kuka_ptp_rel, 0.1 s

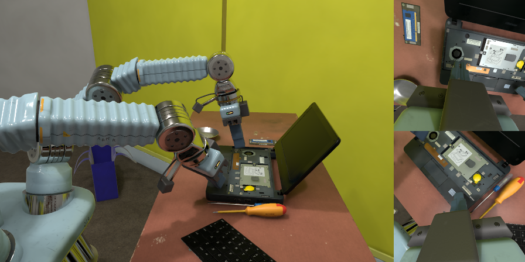R joints 5 31 27 81 -11 47 -37, 636 -53 40, 35 51 -79, 82 -58 0, 0. L joints -36 54 -58 45 25 80 -6, 685 137 54, 25 -1 -97, -4 -100 0, 3. Torso joints 246. Camera 666 -682 415, -11 92 -37, 99 12 -1

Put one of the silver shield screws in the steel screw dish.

R: PTP_REL {A1 -0.02, A2 -0.02, A3 0.00, A4 -0.03, A5 0.00, A6 0.05, A7 0.01}
L: PTP_REL {A1 -2.00, A2 -2.83, A3 -1.23, A4 5.39, A5 -0.94, A6 -2.01, A7 -2.01}
L: GRIP(0.0)
